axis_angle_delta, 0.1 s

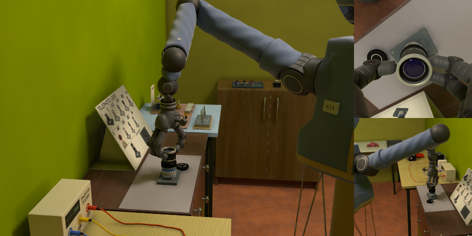R 556 -457 100, 0 0 -100, 99 16 0, 53, tips 0 -38 160, 15 36 162, -15 38 164. Base. Camera 1377 703 670, -57 -77 -29, -80 60 -1

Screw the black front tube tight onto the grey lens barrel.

position: 0.0 0.0 1.1; rotation: 0.23 0.33 -0.92 0.1; gripper: 6.1; thumb: 0.0 -0.4 0.7; index: 0.0 0.5 0.8; middle: 0.0 0.4 0.7
